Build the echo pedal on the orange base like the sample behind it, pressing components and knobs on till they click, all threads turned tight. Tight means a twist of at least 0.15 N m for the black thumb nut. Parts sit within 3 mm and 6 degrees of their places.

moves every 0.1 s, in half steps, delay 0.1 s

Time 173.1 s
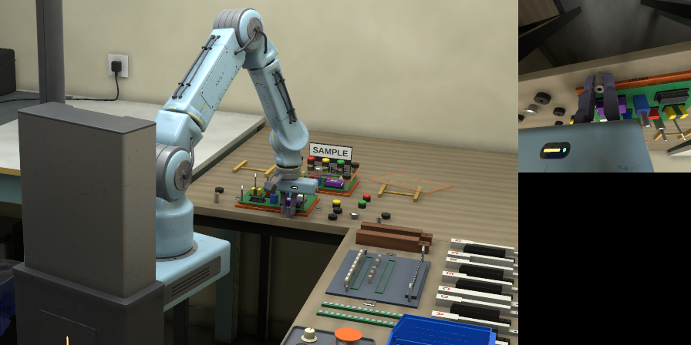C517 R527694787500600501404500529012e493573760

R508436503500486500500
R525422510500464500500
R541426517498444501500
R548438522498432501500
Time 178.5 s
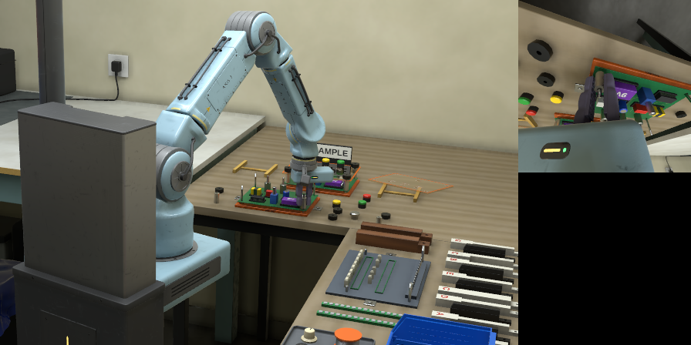C517 R537690791500600501402500478012e500574756

R500500500
hold
R500500500500500500510
R500500500500500500509
hold
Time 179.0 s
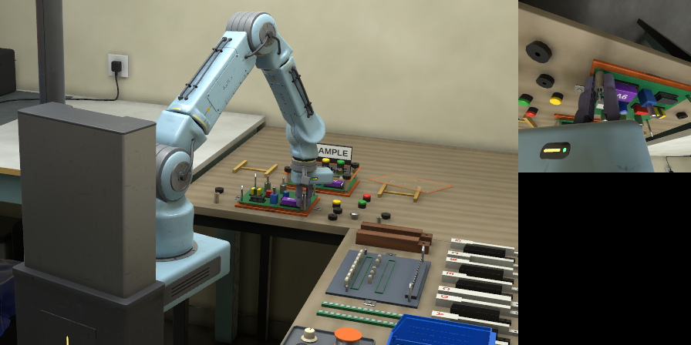C517 R537690791500600501402500478014e500574756

hold
hold
R497500500
R494496500
R496476498
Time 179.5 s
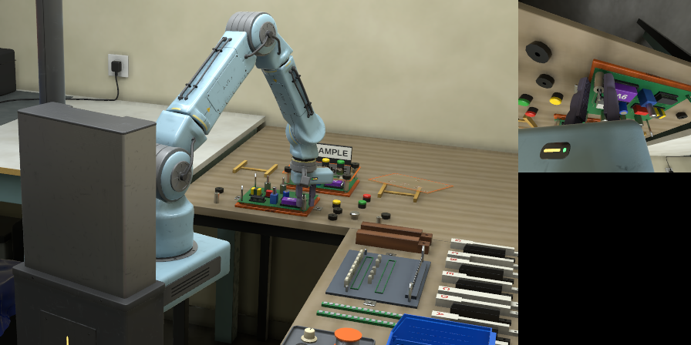C517 R537690791500600501402500478022e500574756

R499452498
R500436503500502500500
R499432514497506500500
R498456544492516499500
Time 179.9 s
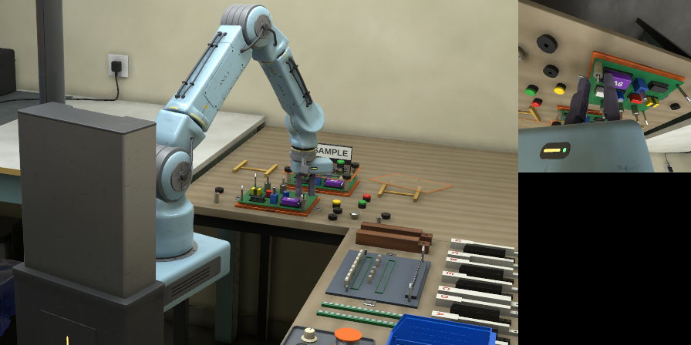C517 R536681791500600501402500478022e497569753

R500488574485526497500
R501510589482532497500
R499512591483534499500
R499512588484534500500
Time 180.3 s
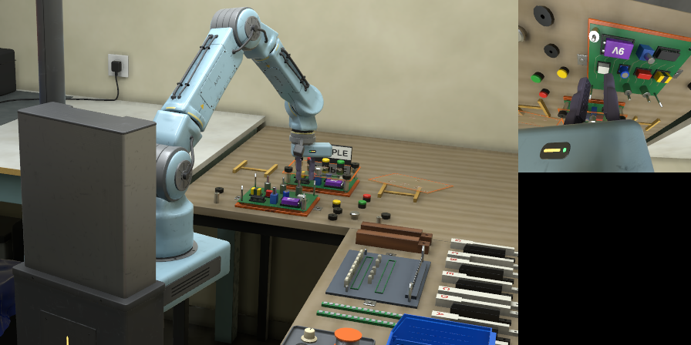C517 R536676805501600491400500496022e491574762

R499512588483534502500
R500516579486530502500
R501520571489526502500
R499526554491520502500
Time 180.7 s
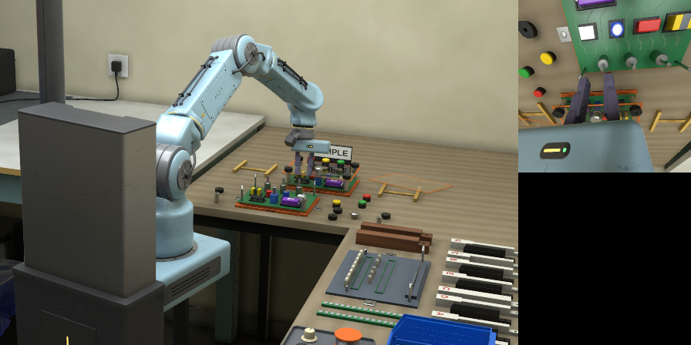C517 R536678823496598480402500520022e491593776

R498538528494510502500
R499532508
R501516502
hold
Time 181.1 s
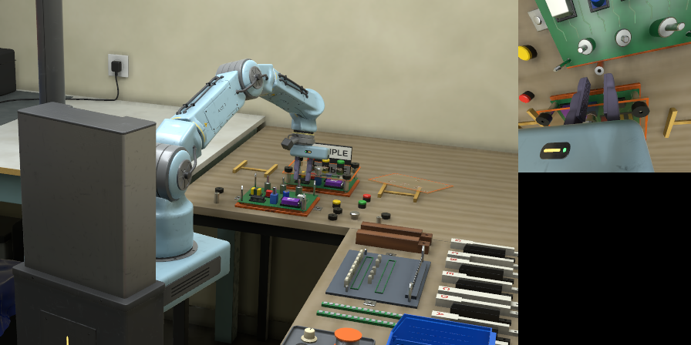C517 R536685830492597475404500530022e494607781

hold
hold
hold
R497514497
R495528494502500499500
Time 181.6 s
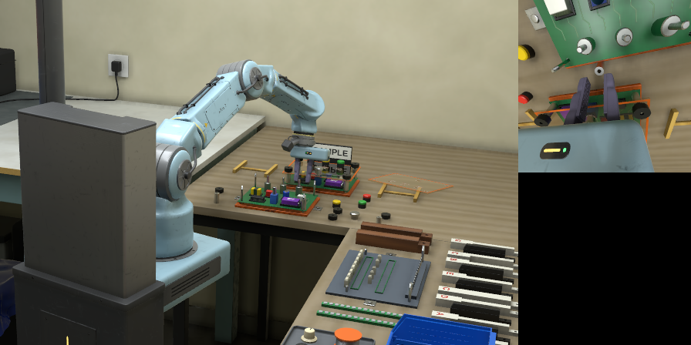C517 R536686830492597476404500529022e494607781

R496534493
R498530491
R500522494
R502510496
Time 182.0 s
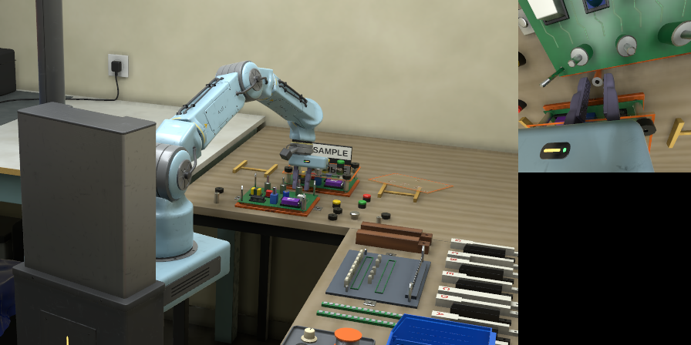C517 R535692829493597476404500529022e494608781

hold
hold
hold
R500500500500500500478
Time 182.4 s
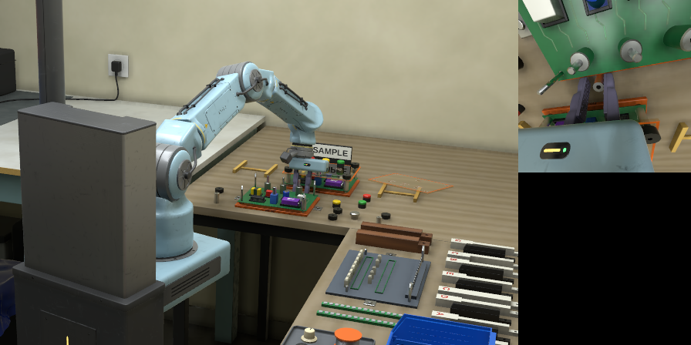C517 R535693828493597477404500529022e494609781

hold
hold
hold
hold
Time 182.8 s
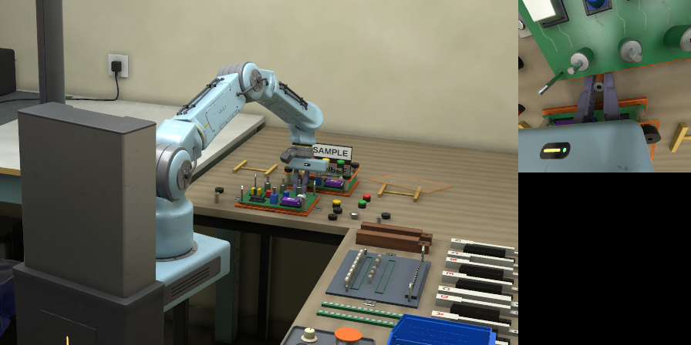C517 R535693828493597477404500529013e494609781

hold
R500496500
R500476500
R503454497
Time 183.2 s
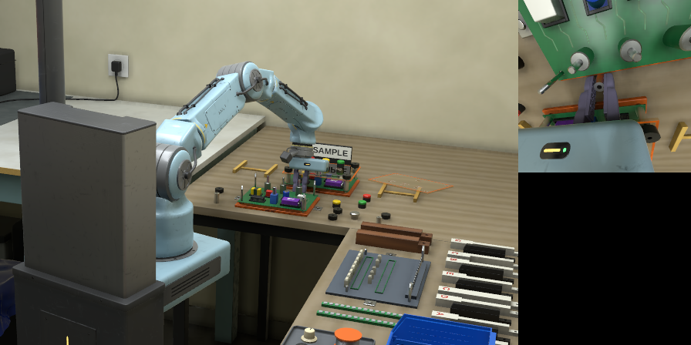C517 R535692828493597476404500529012e494609781

R515436487e497464487
R527430474
R538432464498500501500
R542446460
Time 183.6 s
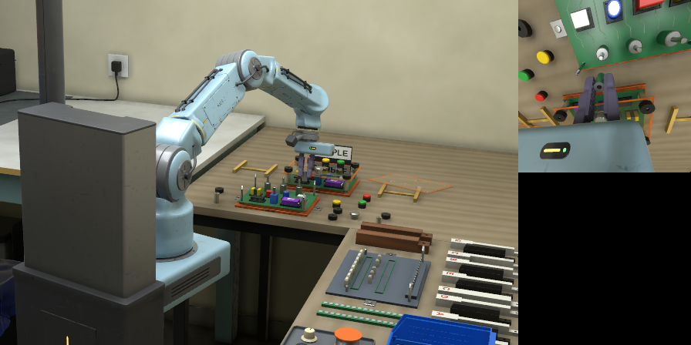C517 R539679824493597477404500529012e494601778

R532486472
R512520487
R503526497
hold
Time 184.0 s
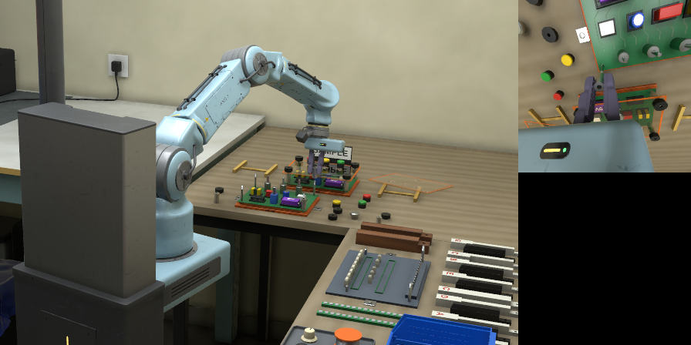C517 R545677819492597476404500529012e497597775

hold
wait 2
R500502500
R501504502
R501508502
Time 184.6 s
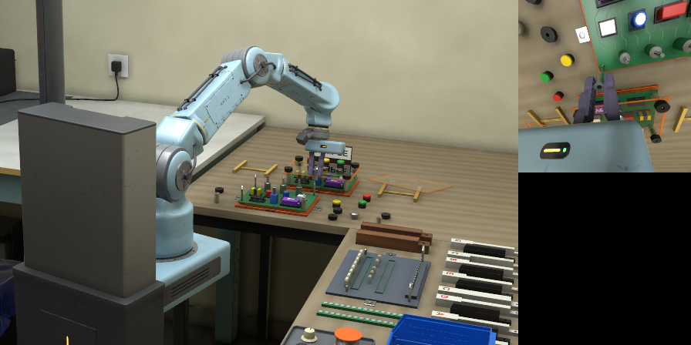C517 R545677819493597476404500529012e497598775

R502508499
R500506500
R500506500
hold
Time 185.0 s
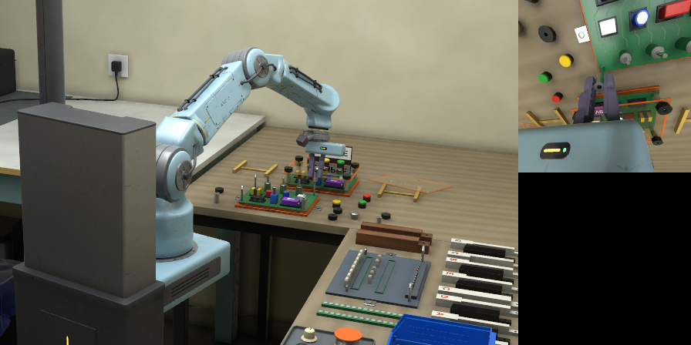C517 R545679819493597476404500529012e498599776

hold
hold
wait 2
R500504500
R500508500
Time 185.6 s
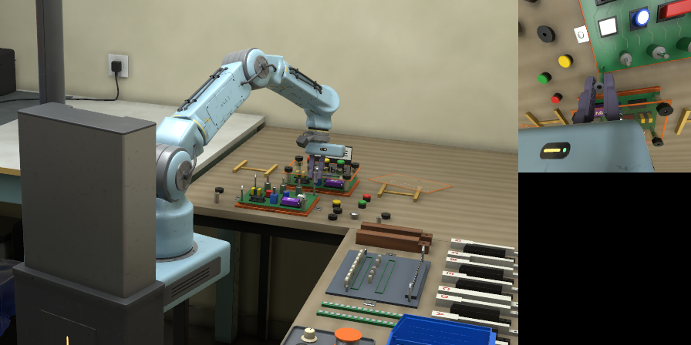C517 R545679820493597476404500529012e498599776

R499512498
R499512498
R500508500
R500506500
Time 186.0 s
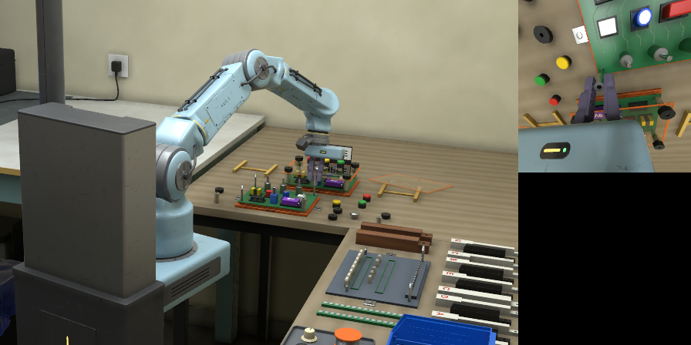C517 R545681819493597476404500529012e498600776

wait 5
R500504500
R499502498
R500502497
hold
R499502496
hold
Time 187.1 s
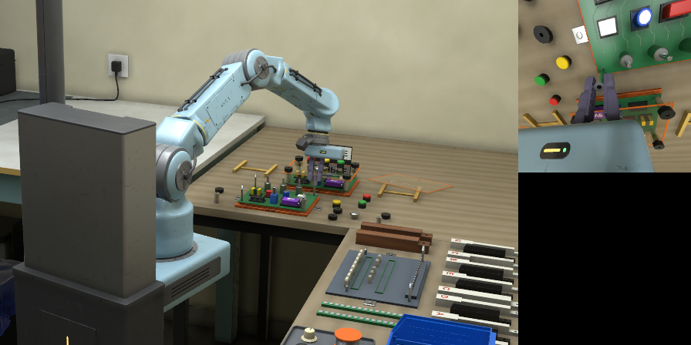C517 R545681819493597476404500529012e498600776

R500504497
R502508499
hold
hold
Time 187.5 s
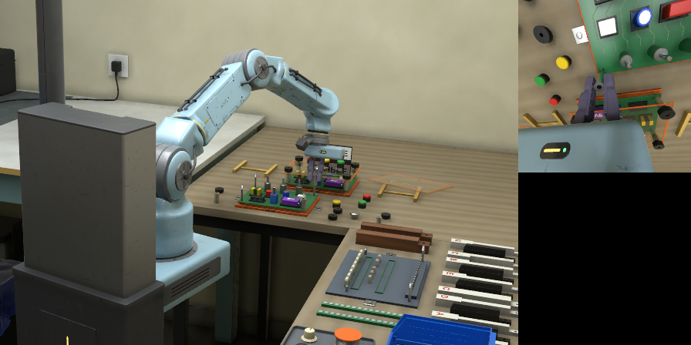C517 R545681819493597476404500529012e498600776

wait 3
R500506497
R500502497
hold
hold
R502502496
R503502497
hold
R503502500
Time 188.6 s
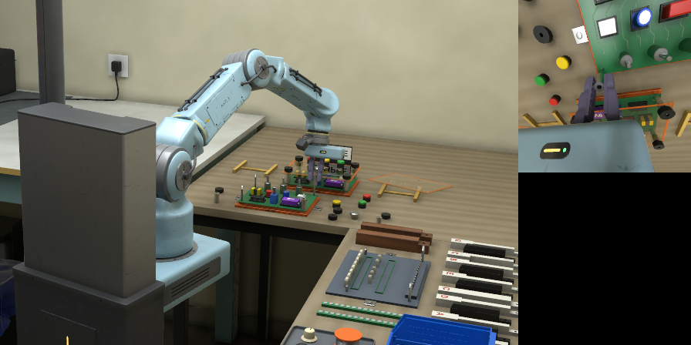C517 R545681819493597476404500529012e498600776

R501502502
R498502501
R497502500
R496502498
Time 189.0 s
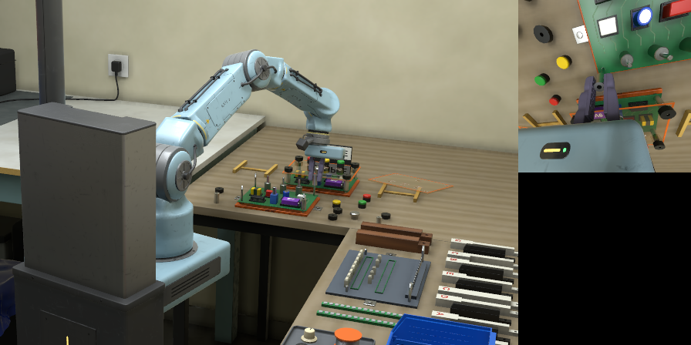C517 R545681820493597476404500529012e498600776

R497500497
R499500496
R500500497
hold
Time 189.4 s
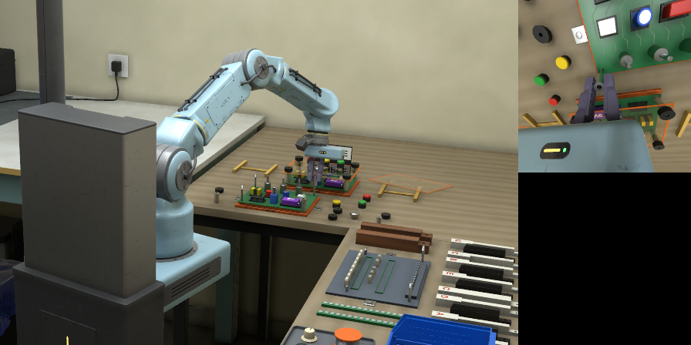C517 R545682819493597477404500529012e498600776

R502502499
R502506499
hold
hold
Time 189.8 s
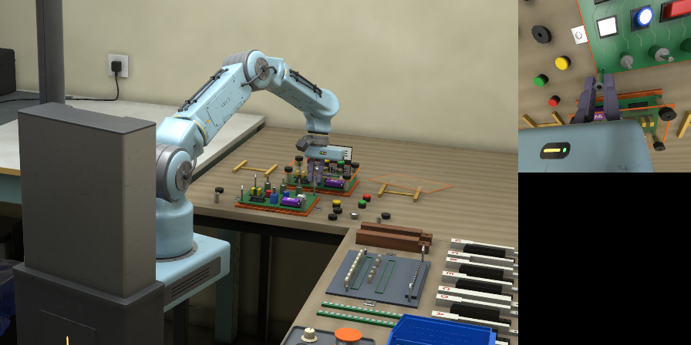C517 R545682819493597476404500529012e498600776

hold
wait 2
R500518500
R500536500
R500536500
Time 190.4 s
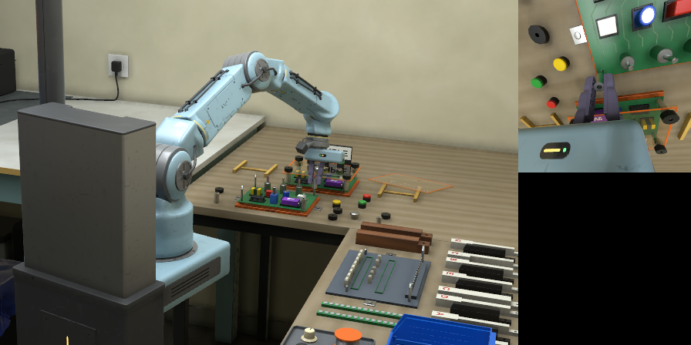C517 R545685819493597476404500529012e498601776

R500524500
hold
R500504500
hold
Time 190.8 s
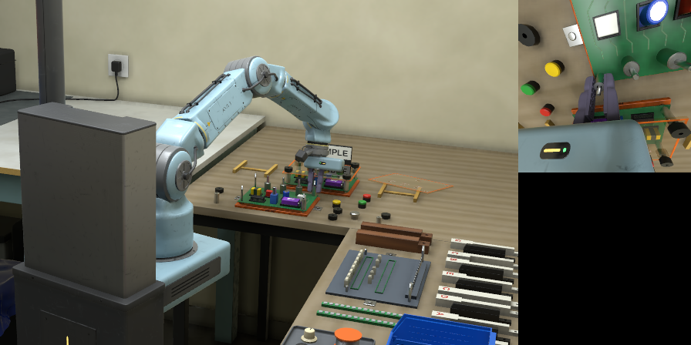C517 R545689819493597476404500529012e499604777

hold
R500500500500500500510
hold
hold
hold
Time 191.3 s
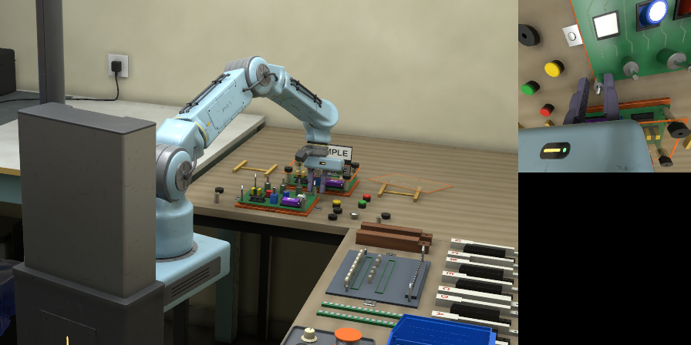C517 R545689820493597476404500529022e499604777

R500500500
R496500501
R496486501
R497460500
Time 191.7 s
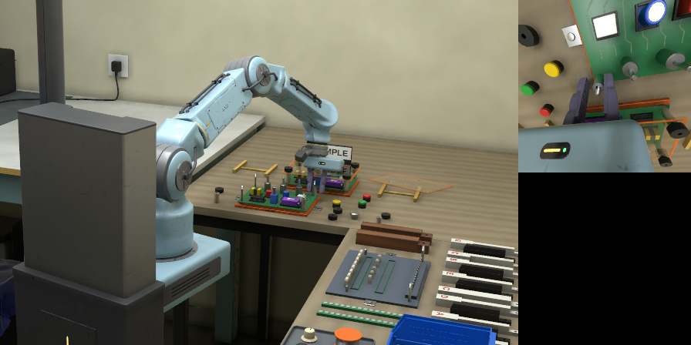C517 R544689820493597476404500529022e499604777

R503438495
R511426488502500499500
R526444469504500499500
R547480444509500498500
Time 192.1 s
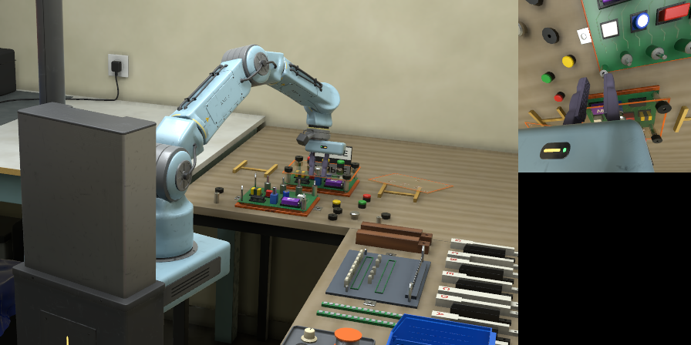C517 R546676818493597477404500529022e498597775

R562508428511500498500e525466465
R565516425511500498500
R564516424512500495500
R565514422512500495500
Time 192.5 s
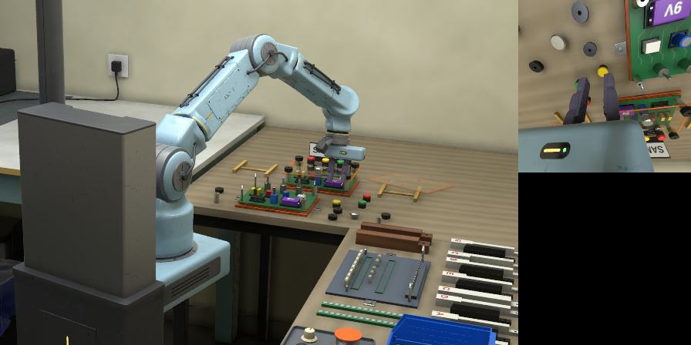C517 R559677802495599485404500529022e503589767

R565514422512500495500
R566514424513500497500
R565514425513500497500
R564514424512500495500
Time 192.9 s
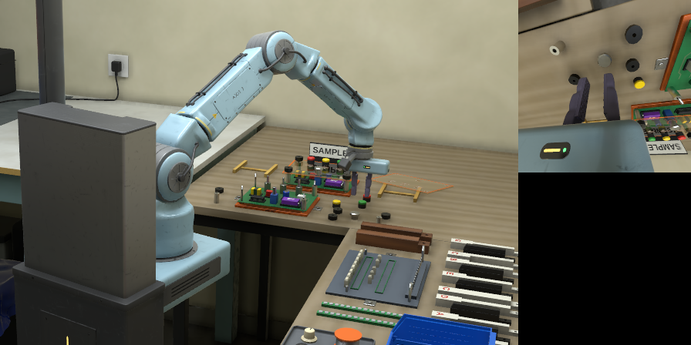C517 R574680785498600495404500529022e512585756

R553518436510500496500
R534526460
R517526483502500499500
R506514495
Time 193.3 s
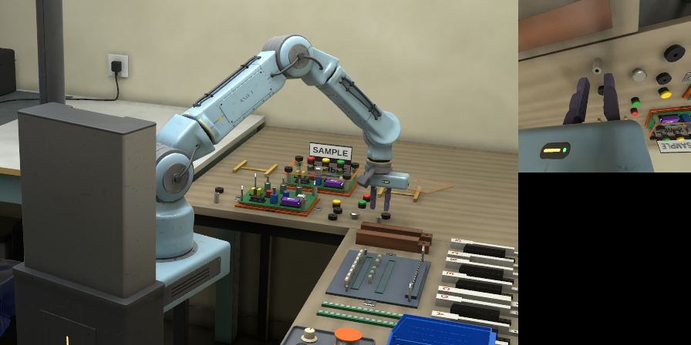C517 R583685773500600500404500529022e521585747

hold
hold
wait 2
R498516501
R498530501
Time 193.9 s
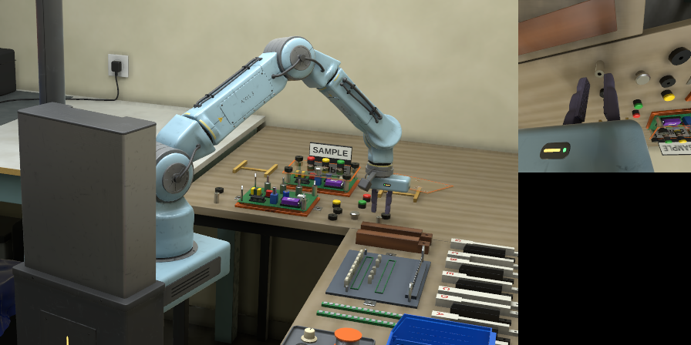C517 R584686773501600500404501529022e522586747

R498536501
R500532500
R503522500
R504510499
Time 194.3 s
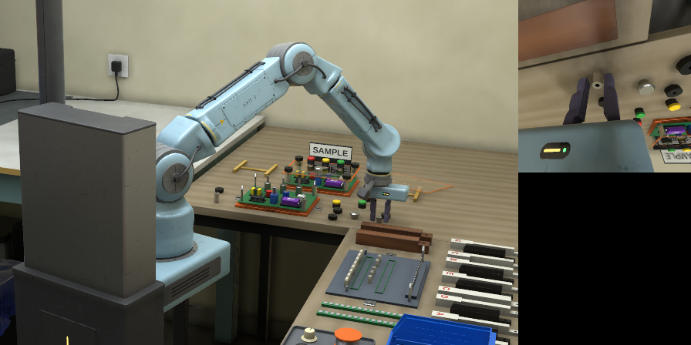C517 R583693773501600500404501529022e524590748

hold
hold
hold
R500500500500500500477
hold
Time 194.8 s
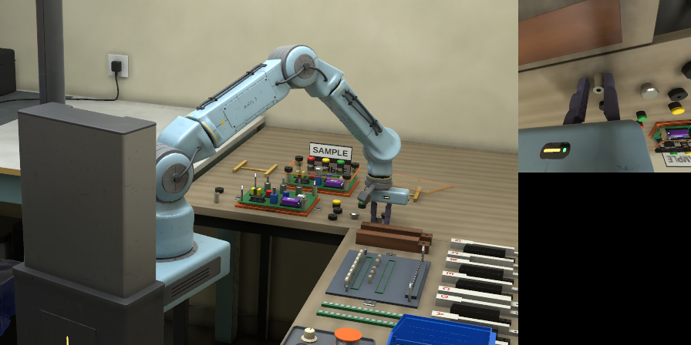C517 R584694773501600500404501529022e525591748

hold
hold
hold
hold
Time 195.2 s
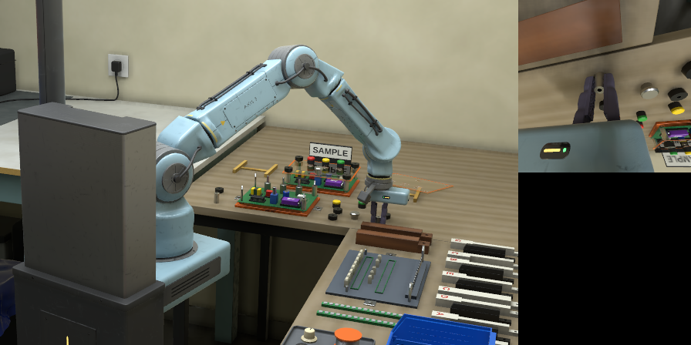C517 R584694773501600500404501529013e525591748

R498484501
R497456503
R478444517
R446458539
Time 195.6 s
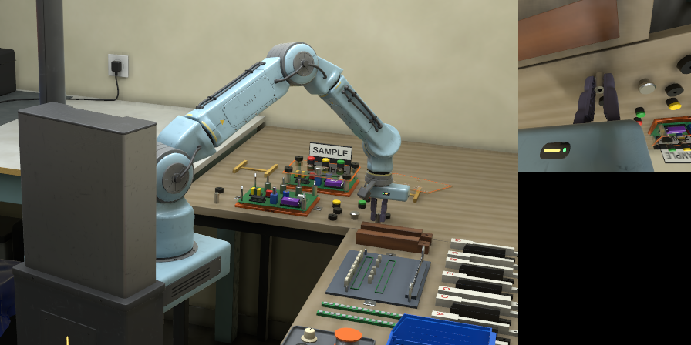C517 R584690773501600501404501529012e524589748

R422476557e441468536
R415484563
R413488565
R413490562
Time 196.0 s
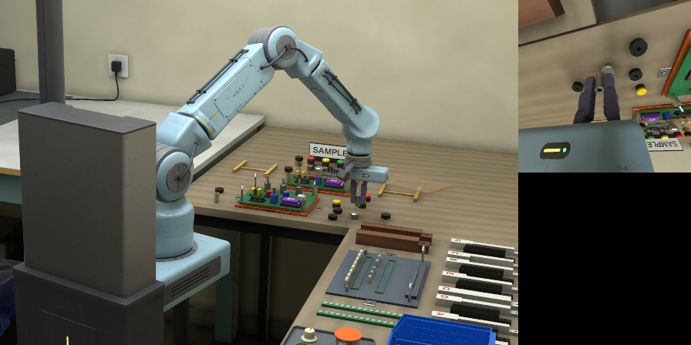C517 R569683784501600501404501529012e512581754

R410490565
R413488565
R415488563
R413488565
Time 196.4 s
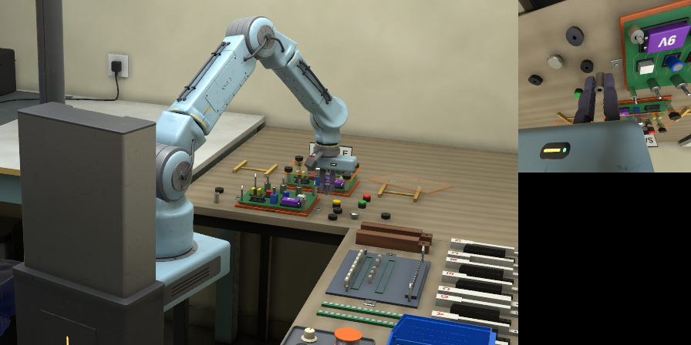C517 R550680799501600501404501529012e499577760

R413488565
R415488563
R415488563e439502527
R413488565
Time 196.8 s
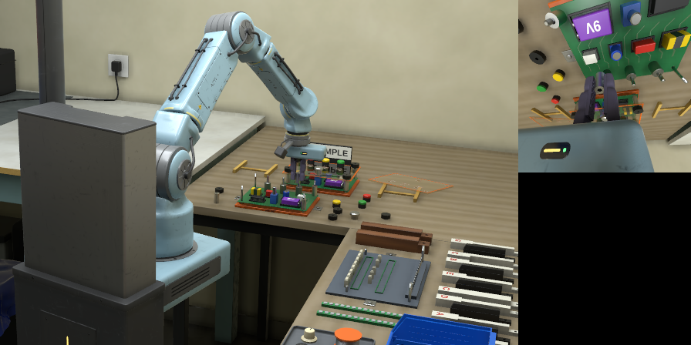C517 R531678813501600500404501529012e486576766

R415490563
R415490563501502502500
R430498553
R451514538
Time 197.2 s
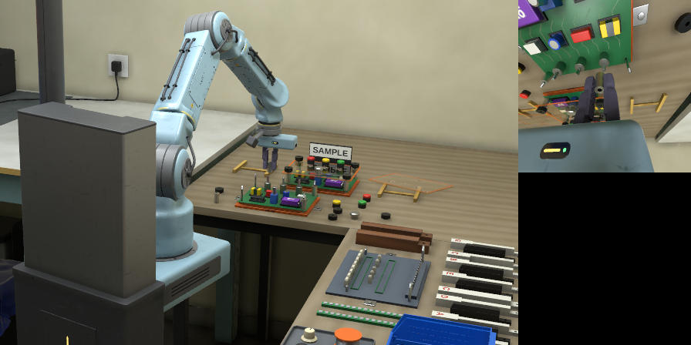C517 R512675827500600501405500530012e474577771

R475520519
hold
hold
hold
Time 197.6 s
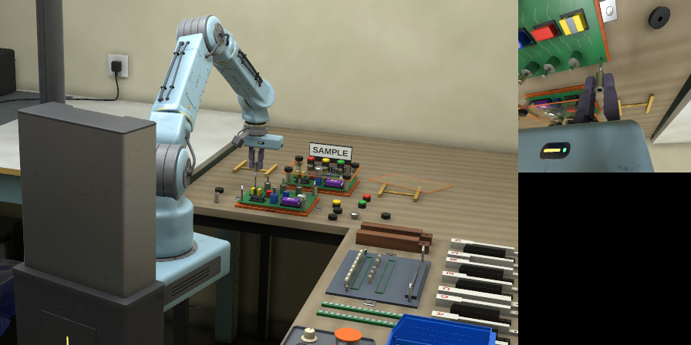C517 R504678833500600501405500530012e470580774

hold
R500500500
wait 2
R500504500
R498508501
R498510501
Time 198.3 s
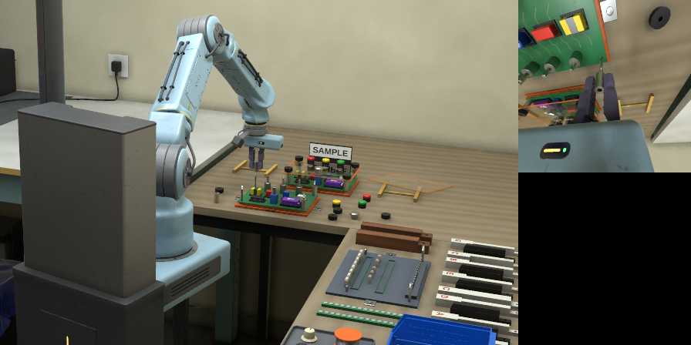C517 R504678833500600501405500530012e470580774

R500508500
R502506499
R500506500
hold
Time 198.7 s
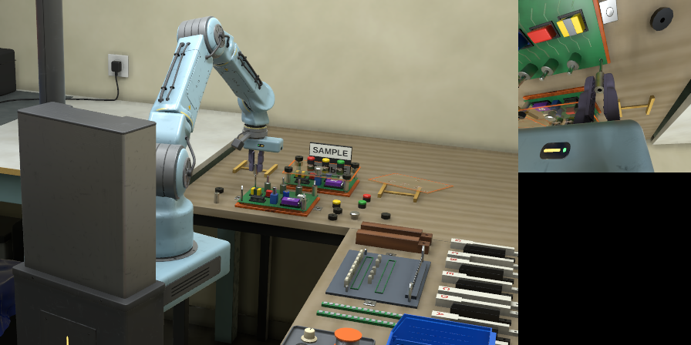C517 R504680833500600501405500530012e470581775

hold
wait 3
R500504500
R499510498
R499512498
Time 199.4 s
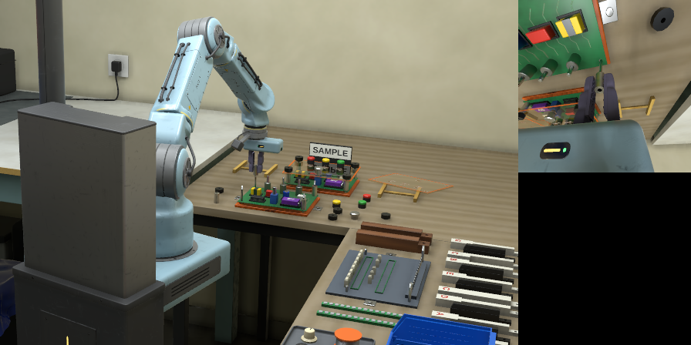C517 R504680833500600501405500530012e470581775

R500510500
R500508500
hold
hold
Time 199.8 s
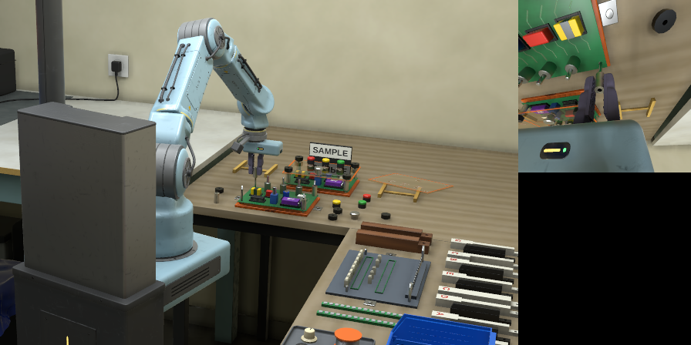C517 R504682833500600501405500530012e471582776

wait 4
R500506500
R500504500
R503502500
hold
hold
R500500503
R497500503
